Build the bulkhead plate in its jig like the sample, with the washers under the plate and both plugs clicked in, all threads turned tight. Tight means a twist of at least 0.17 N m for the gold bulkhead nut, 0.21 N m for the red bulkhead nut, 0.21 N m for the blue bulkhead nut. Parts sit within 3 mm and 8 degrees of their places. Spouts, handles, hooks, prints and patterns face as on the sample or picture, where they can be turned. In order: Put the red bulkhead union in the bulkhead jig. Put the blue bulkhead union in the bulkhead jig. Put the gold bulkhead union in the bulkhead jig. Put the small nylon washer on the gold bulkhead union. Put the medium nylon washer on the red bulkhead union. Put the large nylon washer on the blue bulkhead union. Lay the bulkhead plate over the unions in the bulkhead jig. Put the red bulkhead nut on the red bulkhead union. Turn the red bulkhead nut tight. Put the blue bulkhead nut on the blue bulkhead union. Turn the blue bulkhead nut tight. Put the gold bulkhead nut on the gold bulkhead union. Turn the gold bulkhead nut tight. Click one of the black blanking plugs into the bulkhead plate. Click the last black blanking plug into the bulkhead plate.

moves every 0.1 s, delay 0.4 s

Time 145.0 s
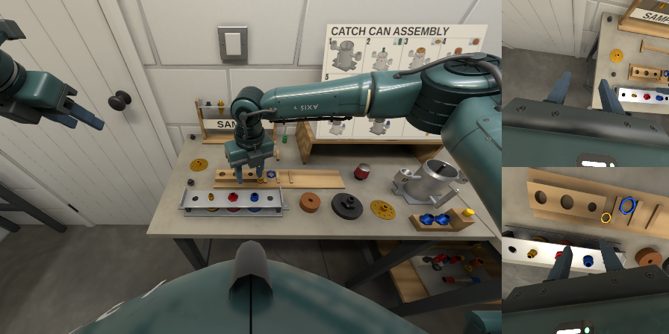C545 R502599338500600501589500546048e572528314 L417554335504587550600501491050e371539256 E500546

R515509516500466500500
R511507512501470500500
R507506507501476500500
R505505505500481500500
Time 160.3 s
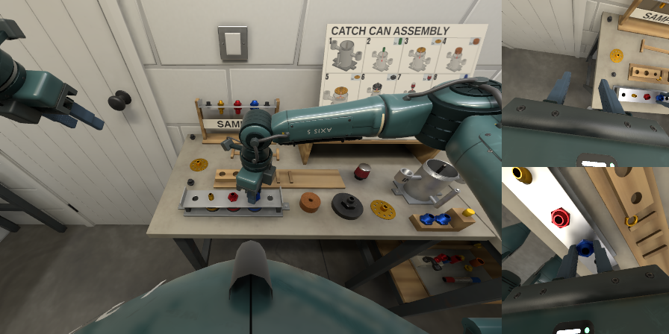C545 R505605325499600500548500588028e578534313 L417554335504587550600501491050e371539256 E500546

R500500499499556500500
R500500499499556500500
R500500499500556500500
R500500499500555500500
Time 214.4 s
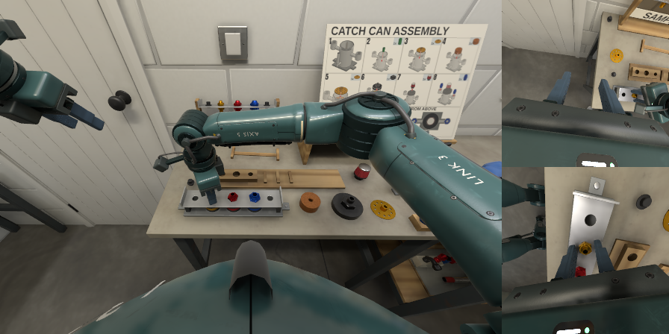C545 R475605325500600500448500586031e548540314 L417554335504587550600501491050e371539256 E500546

R500500500500443500500
R500500500500445500500
R500500500500450500500
R500500500500458500500
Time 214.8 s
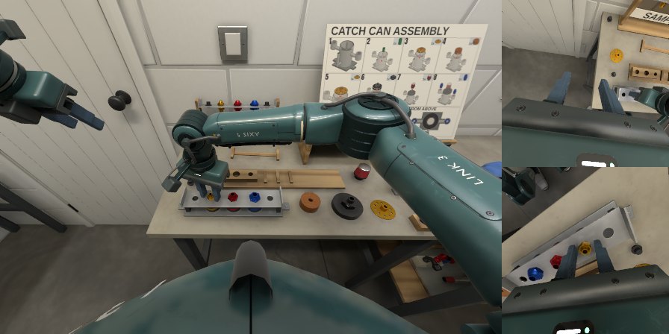C545 R475605325500600500402500520031e549540314 L417554335504587550600501491050e371539256 E500546

R500500500500475500500
R500500500500490500500
hold
hold
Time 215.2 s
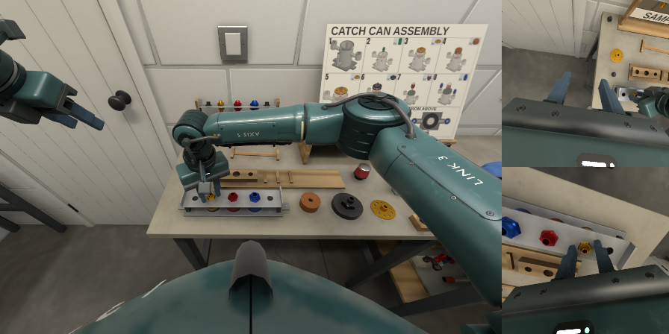C545 R474605325500600500418500443031e549540314 L417554335504587550600501491050e371539256 E500546

R501500500500501500469
hold
R500500500
hold
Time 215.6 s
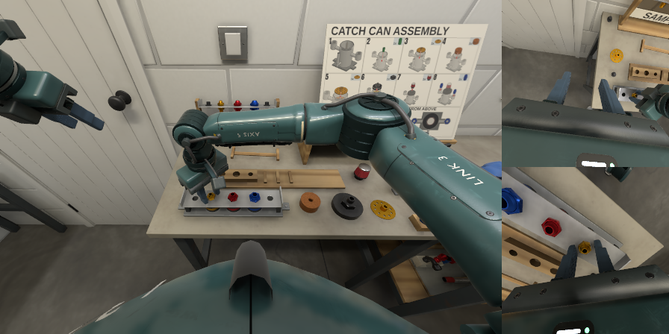C545 R474605325499600500433500425031e549540314 L417554335504587550600501491050e371539256 E500546

R499500500500503500500
R499500500500518500500
R500500500500534500500
R500500500500546500500
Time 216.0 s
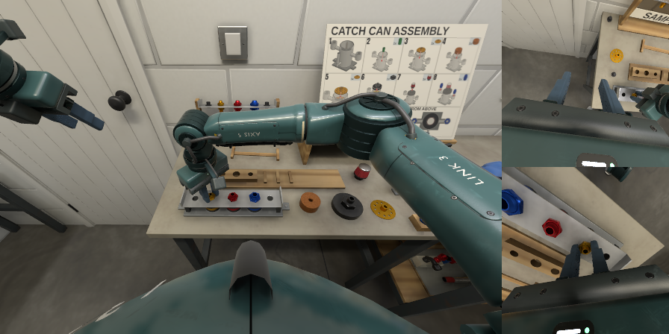C545 R475605325499600500433500426020e549540314 L417554335504587550600501491050e371539256 E500546

R500500500500553500500
R500500500500556500500
R500500500500556500500
R500500500500556500500
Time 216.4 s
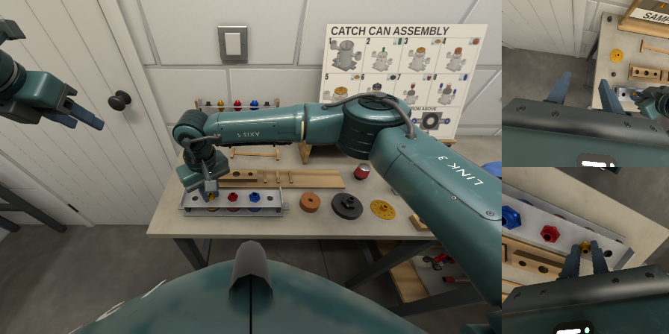C545 R475605325500600500416500446020e549540314 L417554335504587550600501491050e371539256 E500546

R500500500500557500500
R500500500500556500500
R500500500500555500500
R500500500500556500500
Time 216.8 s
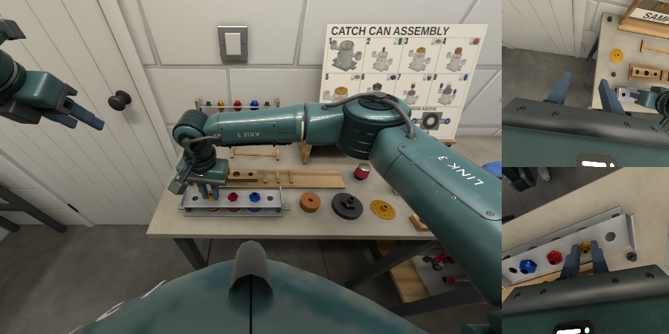C545 R475605325500600500403500523020e549540314 L417554335504587550600501491050e371539256 E500546

R500500500500556500500
R500500500500556500500
R500500500500557500500
R500500500500556500500
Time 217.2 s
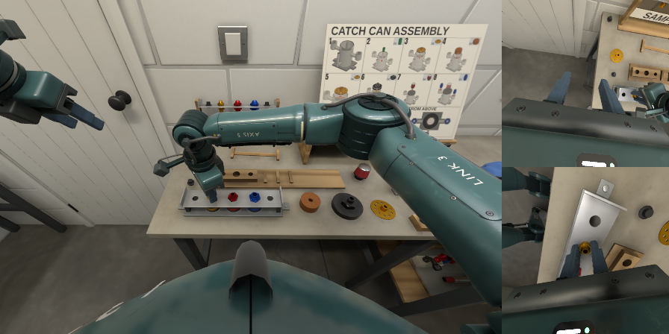C545 R475605325500600500452500588020e549540314 L417554335504587550600501491050e371539256 E500546

R500500500500556500500e500496500
R500500500500556500500
R500500500500556500500
R500500500500556500500
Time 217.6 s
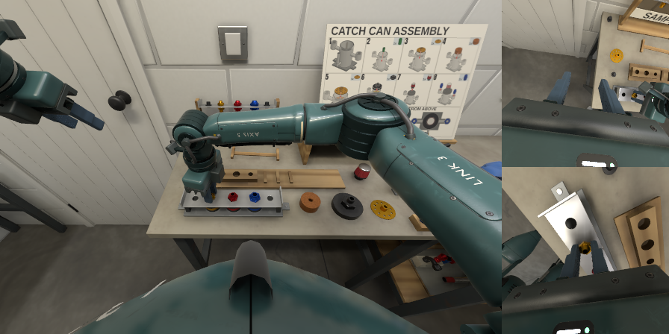C545 R475605325500600500533500594020e549540314 L417554335504587550600501491050e371539256 E500546

R500500500500556500500
R499500500500557500500
R499500500500556500500
R499500500500556500500
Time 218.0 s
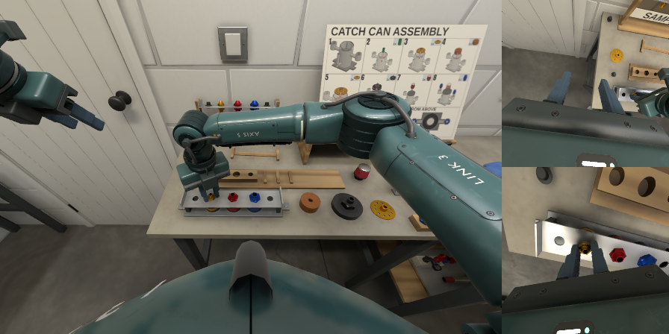C545 R475606325500600500592500539020e548539314 L417554335504587550600501491050e371539256 E500546

R500500500500555500500
R500500500500550500500
R499500500500543500500
R499500500500526500500
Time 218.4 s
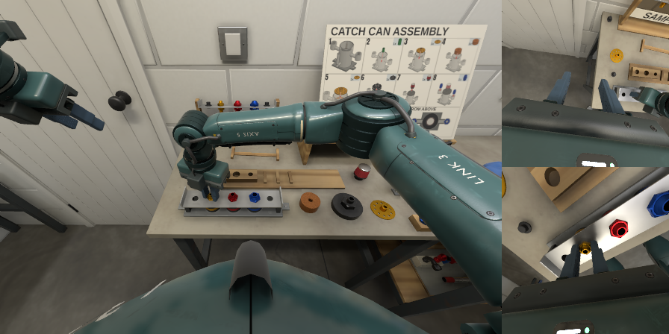C545 R475606325500600500590500457020e548539314 L417554335504587550600501491050e371539256 E500546

hold
hold
hold
R499500500501500500511
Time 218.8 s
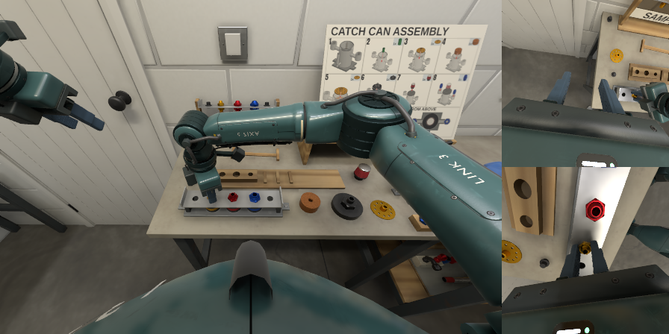C545 R475606325500600499538500408020e548539314 L417554335504587550600501491050e371539256 E500546

hold
R500500500500499500500
hold
R501500500500490500500
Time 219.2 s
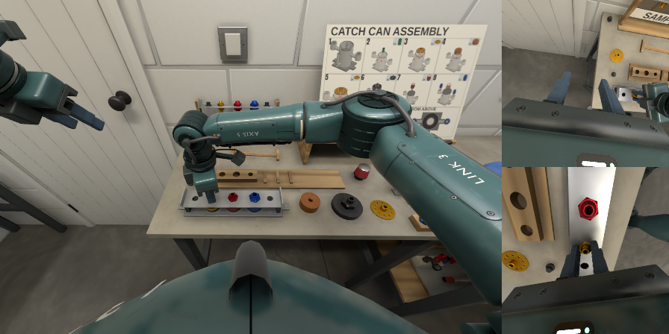C545 R475606325500600499530499405020e548539314 L417554335504587550600501491050e371539256 E500546

R500500500500474500500
R500500500500459500500
R500500500500450500500
R500500500500446500500
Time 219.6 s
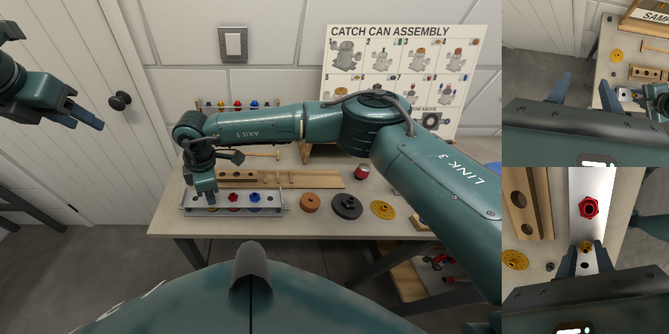C545 R474606325500600500531500405031e548539314 L417554335504587550600501491050e371539256 E500546

R500500500500445500500
R500500500500444500500
R500500500500444500500
R500500500500444500500
